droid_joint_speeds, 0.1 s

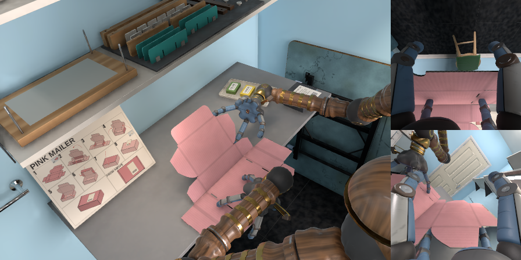R joints 72 41 -78 80 135 -87 -6, 630 -241 1058, 1 99 10, 100 -2 10, 195, tips 0 -110 179, 109 0 179, 0 110 179, -111 -2 178. L joints 32 60 -117 130 25 -93 49, 469 -20 879, 43 -7 -90, -50 82 -30, 195, tips 0 110 179, 109 0 179, -3 -115 177, -114 -2 177. Torso joints 417. Base. Camera 146 607 1940, 47 -57 -67, -83 -54 -13

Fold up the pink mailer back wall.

[0.01, 0.17, -0.09, 0.32, -0.26, -0.09, -0.26, 0.00, 0.000, 0.000, 0.000, 0.000, 0.000, 0.000, 0.000, 0.000, 0.000, 0.011, 0.008, 0.003, 0.00, -0.03, -0.44, 0.05, -0.87, 0.03, 0.28, 0.03, 0.000, 0.000, 0.000, 0.000, 0.000, 0.000, 0.000, 0.000, 0.000, 0.000, 0.000, 0.000, -0.005, 0.000, 0.000, 0.00]
